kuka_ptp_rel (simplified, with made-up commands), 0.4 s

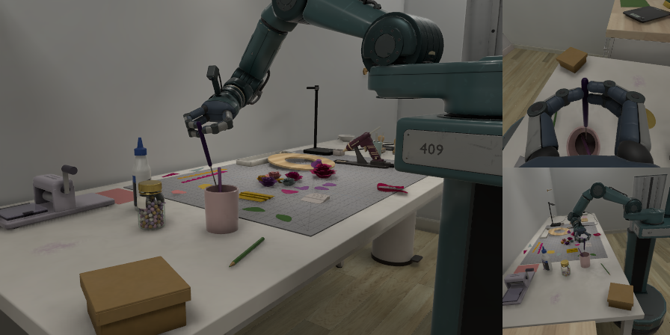R joints 86 4 55 88 58 85 -56, 258 -437 209, 85 36 -39, 39 -92 0, 4, tips 0 -10 109, 10 8 109, -10 7 109. Torso joints 693. Camera 714 191 289, -67 -72 -19, -73 69 0

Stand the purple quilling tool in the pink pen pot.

PTP_REL {A1 1.45, A2 0.65, A3 14.37, A4 -11.78, A5 -1.43, A6 -0.36, A7 -2.88}
GRIP(0.0)
